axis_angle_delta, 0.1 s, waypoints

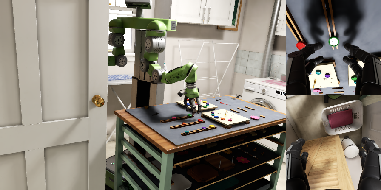R 477 -339 104, 0 0 -100, 49 87 0, 126, tips 18 -74 147, 18 74 147, -18 74 147, -18 -74 147. L 174 593 54, -16 10 -98, -49 -87 0, 49, tips 19 33 146, 18 -33 147, -18 -32 147, -18 32 147. Base. Camera 1425 1238 522, -74 -62 -27, -65 76 6

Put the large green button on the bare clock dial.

right position: 0.0 0.1 0.0; rotation: -0.02 0.24 0.97 0.4; thumb: 0.0 0.0 0.0; index: 0.0 0.0 0.0; middle: 0.0 0.0 0.0; ring: 0.0 0.0 0.0
left position: -0.1 -0.1 -1.8; rotation: -0.03 -0.17 0.99 0.7; gripper: 2.8; thumb: 0.0 -1.0 0.0; index: 0.0 1.2 0.0; middle: 0.0 1.2 0.0; ring: 0.0 -1.2 0.0
base: 0.1 -0.1 0.0
